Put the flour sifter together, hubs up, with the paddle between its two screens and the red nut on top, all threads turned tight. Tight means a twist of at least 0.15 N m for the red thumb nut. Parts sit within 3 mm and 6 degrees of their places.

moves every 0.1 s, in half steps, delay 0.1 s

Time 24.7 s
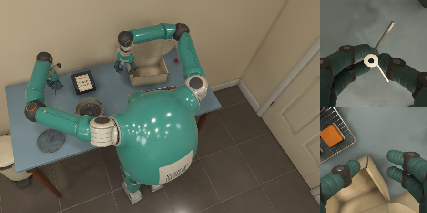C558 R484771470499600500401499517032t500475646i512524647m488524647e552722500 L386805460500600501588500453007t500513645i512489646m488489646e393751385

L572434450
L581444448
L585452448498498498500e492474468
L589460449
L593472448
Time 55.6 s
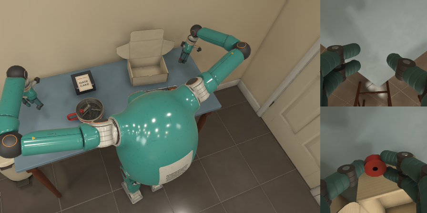C558 R566797525480598498495497400018t500482645i512516646m488519646e630723476 L380772407498600501589503455032t500525646i512476647m488476647e396721333

R426462428498484502500e488490510
R421464429500484502500e480500521
R419468430500484500500e474512530
R421472431498484500500
R419474432498484500500
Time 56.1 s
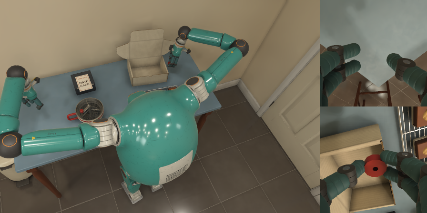C558 R546787505481598495509497400018t500482645i512516646m488519646e626722479 L380772407498600501589503455032t500525646i512476647m488476647e396720333

R417478432498484502500
R414478436500484502500
R412480435500484500500
R412482435498484500500e405514552
R412484435498484502500e398508545
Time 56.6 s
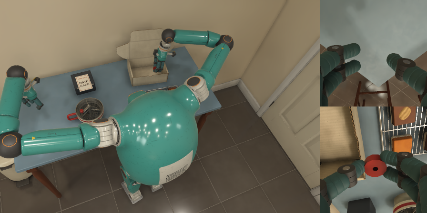C558 R524781487482598492524497403018t500482645i512516646m488519646e609729493 L381772407498600501589503455032t500525646i512476647m488476647e396721333

R412486435500484502500e392508537
R410488437500484500500e385508530
R411492439500484500500e381506519
R410496437500484502500e382504509
R409498439500484502500
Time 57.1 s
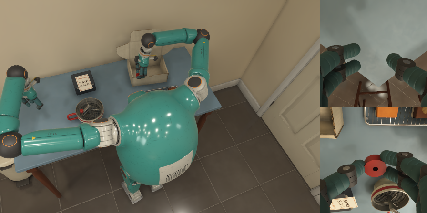C558 R500777470484598489539497408018t500482645i512516646m488519646e578731503 L380772407498600501589503455032t500525646i512476647m488476647e396720333

R409498439500484500500
R409500441500484500500
R407502440500484502500
R407504440500488502500
R409508441500492502500e402496460
